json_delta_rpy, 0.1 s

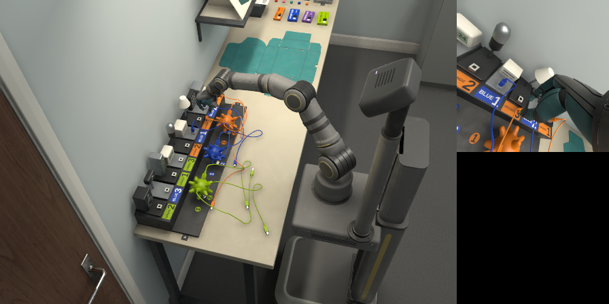R 607 -206 184, -5 -4 -100, 98 -21 -4, 11, tips 13 22 105, 13 56 105, 5 36 62. Base. Camera 73 1019 1491, 22 -60 -77, -96 -27 -7

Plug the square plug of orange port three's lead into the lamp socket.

{"arm": {"position": {"x": 1.9, "y": -1.3, "z": -4.9}, "rotation": {"roll": -6.6, "pitch": -1.8, "yaw": 4.2}}}
